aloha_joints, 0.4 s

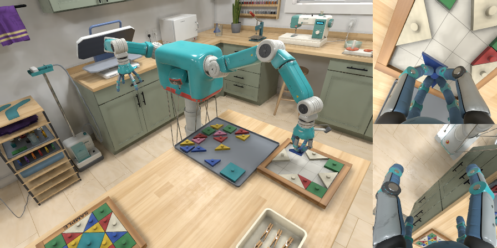R joints 106 35 -69 89 109 -98 -11, 417 -40 297, 0 0 -100, 0 100 0, 126, tips 0 -73 123, 72 0 123, 0 72 123, -72 0 123. L joints 14 121 -87 74 -20 48 7, 90 796 85, 1 2 -100, 21 98 2, 10, tips 0 12 122, 12 0 122, 0 -12 123, -11 0 123. Torso joints 515. Base. Camera 922 1034 766, -53 -64 -56, -73 68 -10
[0.239, 2.104, -1.518, 1.291, -0.344, 0.836, 0.122, 0.08, 0.000, 0.012, 0.122, 0.012, 0.000, 0.122, 0.000, -0.012, 0.123, -0.011, 0.000, 0.123, 1.842, 0.607, -1.211, 1.556, 1.905, -1.707, -0.195, 1.00, 0.000, -0.073, 0.123, 0.072, 0.000, 0.123, 0.000, 0.072, 0.123, -0.072, 0.000, 0.123, 0.515, 0.000, 0.000, 0.000]

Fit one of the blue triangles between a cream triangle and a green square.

[0.193, 1.861, -1.679, 0.769, -0.074, 1.068, -0.157, 0.00, 0.000, 0.007, 0.120, 0.004, 0.000, 0.119, 0.000, -0.004, 0.119, -0.002, 0.000, 0.118, 1.842, 0.607, -1.212, 1.556, 1.905, -1.707, -0.195, 1.00, 0.000, -0.073, 0.123, 0.072, 0.000, 0.123, 0.000, 0.072, 0.123, -0.072, 0.000, 0.123, 0.515, 0.000, 0.000, 0.000]
